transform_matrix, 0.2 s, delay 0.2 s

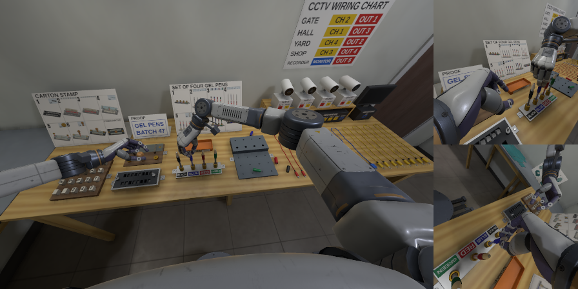R 543 61 138, 0 -1 -100, -39 92 -1, 3, tips 15 38 124, 24 56 126, 7 56 125, -10 41 57, -21 41 52. L 533 249 175, 3 -73 -68, -92 24 -30, 10, tips 15 -29 124, 15 -64 125, 7 -44 74, -10 -40 66, -21 -39 60. Base. Head -7 49. Camera 127 -10 656, 66 -8 -75, -12 -99 0
right matrix: -0.921 -0.389 0.004 0.543 -0.389 0.921 -0.010 0.061 0.000 -0.011 -1.000 0.138; gripper: 0.003; thumb: 0.015 0.038 0.124; index: 0.024 0.056 0.126; middle: 0.007 0.056 0.125; ring: -0.010 0.041 0.057; little: -0.021 0.041 0.052
left matrix: -0.387 -0.922 0.030 0.533 -0.636 0.243 -0.732 0.249 0.667 -0.302 -0.681 0.175; gripper: 0.010; thumb: 0.015 -0.029 0.124; index: 0.015 -0.064 0.125; middle: 0.007 -0.044 0.074; ring: -0.010 -0.040 0.066; little: -0.021 -0.039 0.060
base: 0.000 0.000 0.000
head: -0.120 0.849

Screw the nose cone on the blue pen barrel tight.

right matrix: -0.962 0.272 0.002 0.542 0.272 0.962 -0.003 0.060 -0.002 -0.002 -1.000 0.137; gripper: 0.000; thumb: 0.015 0.047 0.121; index: 0.022 0.049 0.124; middle: 0.006 0.050 0.124; ring: -0.010 0.043 0.056
left matrix: -0.386 -0.922 0.029 0.533 -0.636 0.243 -0.732 0.249 0.668 -0.301 -0.681 0.175; middle: 0.006 -0.044 0.073
